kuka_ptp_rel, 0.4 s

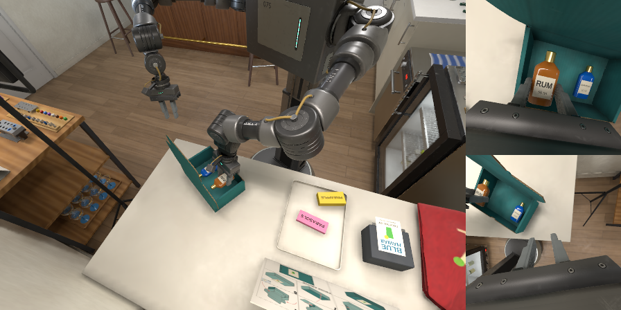R joints 102 36 -115 107 -54 1 -60, 546 -196 248, 16 25 -95, 66 -75 -8, 30. L joints 79 15 -106 91 -67 -22 -18, 536 112 101, 21 -1 -98, -5 -100 0, 45. Torso joints 872. Base. Camera 754 509 852, -34 -49 -80, -75 65 -8

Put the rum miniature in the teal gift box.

R: PTP_REL {A1 -0.02, A2 0.24, A3 -0.03, A4 0.17, A5 0.08, A6 -0.09, A7 -0.10}
L: PTP_REL {A1 -4.86, A2 -1.71, A3 -3.65, A4 -6.93, A5 7.24, A6 -1.58, A7 -5.55}
L: GRIP(43.2)
